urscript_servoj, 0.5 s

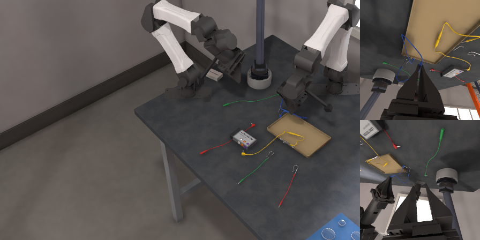R joints 54 -37 128 57 65 -65, 158 -100 150, -8 63 -78, -82 -48 -31, 26. L joints 37 2 111 65 66 -87, 268 105 81, -22 -34 -91, 82 -57 2, 6. Camera 1558 -123 1343, -70 -11 -70, -6 99 -9
servoj([0.9494, -0.6381, 2.2398, 0.9992, 1.1305, -1.1263]) # right
rq_move(168) # right
servoj([0.6522, 0.0282, 1.9456, 1.1320, 1.1529, -1.5262]) # left
rq_move(235) # left

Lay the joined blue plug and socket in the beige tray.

servoj([1.1768, -0.3585, 2.2187, 1.1249, 1.4698, -0.8697]) # right
rq_move(169) # right
servoj([0.5857, 0.0558, 2.0221, 1.0341, 1.1548, -1.5262]) # left
rq_move(255) # left
